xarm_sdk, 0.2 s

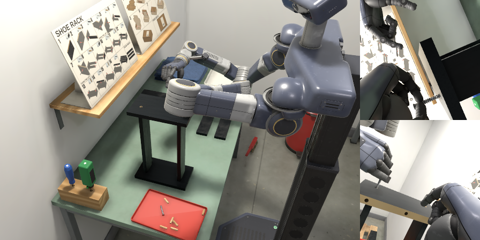R 510 -54 385, -5 71 -71, 24 70 68, 55, tips 15 -1 124, 15 94 125, 6 44 74, -10 41 66, -21 39 60. L 437 104 410, 68 66 -34, -70 72 0, 0, tips 18 -37 106, 19 -53 108, 7 -45 62, -10 -44 56, -22 -41 51. Base. Camera 153 1005 1093, 23 -75 -62, -96 -30 0
right.set_servo_cartesian([510.0, -54.2, 385.0, 136.2, -11.6, 172.0])
right.set_gripper_position(487)
right.move_thumb(15.1, -0.9, 124.5)
right.move_index(14.8, 94.4, 125.1)
right.move_middle(6.1, 43.7, 73.9)
right.move_ring(-10.0, 40.6, 66.5)
right.move_little(-21.3, 39.3, 59.8)
left.set_servo_cartesian([436.9, 103.8, 409.9, -179.8, 70.4, -135.7])
left.set_gripper_position(0)
left.move_thumb(18.3, -37.1, 106.3)
left.move_index(19.4, -52.9, 108.2)
left.move_middle(6.9, -45.2, 62.2)
left.move_ring(-9.9, -43.6, 55.6)
left.move_little(-21.8, -41.5, 50.6)
base.move(0.0, 0.0, 0.0)

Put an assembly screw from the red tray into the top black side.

right.set_servo_cartesian([510.2, -54.1, 384.8, 136.2, -11.6, 172.0])
right.set_gripper_position(488)
right.move_index(14.8, 94.6, 125.1)
right.move_middle(6.1, 43.7, 74.0)
right.move_ring(-10.0, 40.6, 66.6)
right.move_little(-21.1, 39.3, 59.9)
left.set_servo_cartesian([436.9, 104.1, 406.6, -179.8, 70.4, -135.7])
left.set_gripper_position(2)
left.move_thumb(19.0, -41.2, 104.2)
left.move_index(20.2, -47.9, 105.1)
left.move_middle(6.9, -45.2, 62.1)
left.move_ring(-10.0, -43.8, 55.3)
left.move_little(-21.4, -41.5, 50.6)
base.move(0.1, 0.1, 0.0)
